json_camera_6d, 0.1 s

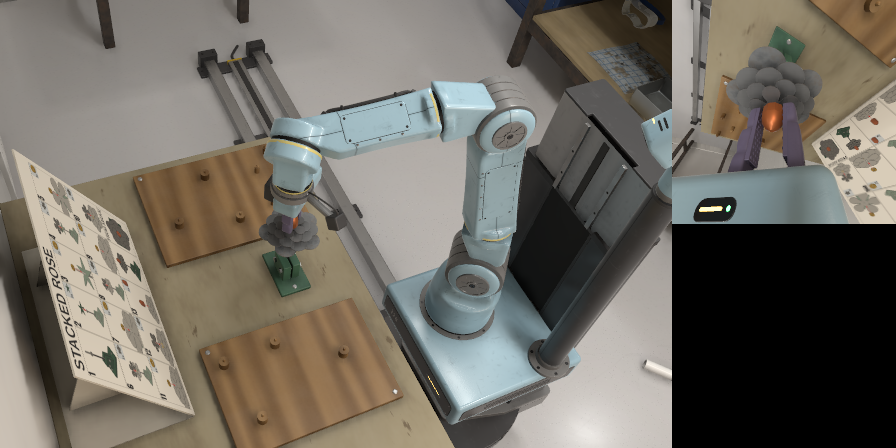R -81 0 1271, -10 61 79, -40 70 -59, 22. Camera 1166, 11 -60 -79
{"arm": {"position": [-0.081, 0.000, 1.271], "rotation": [0.910, 0.377, -0.172, -0.401, 0.699, -0.592], "gripper": 0.022}}

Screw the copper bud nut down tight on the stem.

{"arm": {"position": [-0.084, -0.002, 1.273], "rotation": [0.656, 0.634, -0.410, -0.749, 0.476, -0.461], "gripper": 0.012}}
